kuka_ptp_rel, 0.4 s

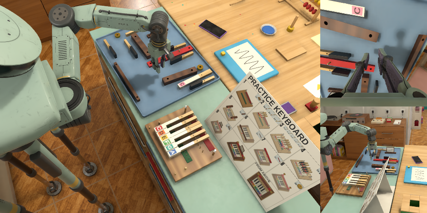R joints -78 106 83 114 -108 -90 -139, 641 135 85, 0 -1 -100, -98 -20 0, 24. Torso joints 537. Base. Camera 293 -545 1012, 23 45 -86, 89 -46 0

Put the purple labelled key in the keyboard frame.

PTP_REL {A1 -3.88, A2 1.85, A3 5.24, A4 -12.94, A5 -0.38, A6 0.98, A7 -18.06}
